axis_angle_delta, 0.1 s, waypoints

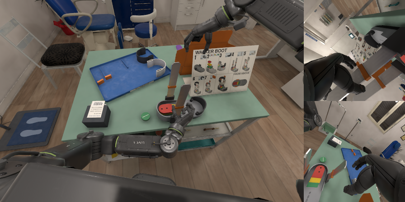R 604 -104 393, 0 1 -100, 17 99 1, 54, tips 12 6 105, 20 72 106, 5 73 105, -9 34 55, -18 33 50. L 452 -82 198, 96 26 -1, -26 96 1, 55, tips 13 -5 104, 19 -73 106, 6 -73 105, -8 -34 52, -19 -34 46. Base. Head 8 54. Camera 127 9 671, 58 8 -81, 14 -99 0

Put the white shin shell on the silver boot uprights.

right position: 0.0 0.0 0.0; gripper: 5.4; thumb: 0.1 0.0 0.0; index: 0.0 0.0 0.0; middle: 0.0 0.0 0.0; ring: 0.0 0.0 0.0; little: 0.0 0.0 0.0
left position: -3.3 -1.0 -0.1; rotation: -0.37 0.93 -0.02 0.4; gripper: 5.5; thumb: 0.0 -0.1 0.0; index: 0.1 0.0 0.0; middle: 0.0 0.0 0.0; ring: 0.0 0.0 0.2; little: 0.0 0.0 0.0
base: 0.0 -0.1 0.0
head: 0.5 -0.1
